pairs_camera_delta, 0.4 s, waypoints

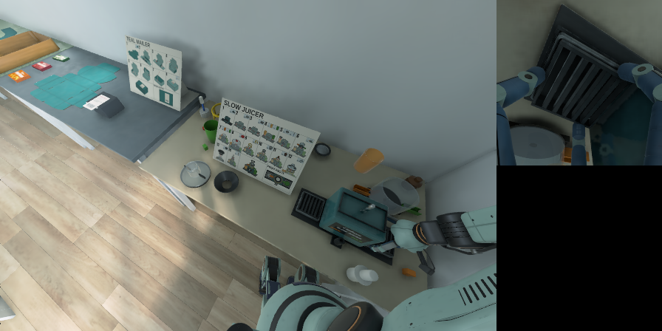R 499 266 610, -3 46 89, -88 -44 20, 93, tips 0 -51 147, 50 27 147, -49 27 147. Base. Camera 1462, 0 -53 -85

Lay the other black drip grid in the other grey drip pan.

position x=+1 y=+4 z=+3 rotation rx=-4.2 ry=+1.0 rz=-0.7 grip=-15 thumb thumb_x=+0 thumb_y=+7 thumb_z=-1 index index_x=-20 index_y=-7 index_z=-1 middle middle_x=+20 middle_y=-6 middle_z=-2 | base forward=+0 left=+0 turn_left=+0.0
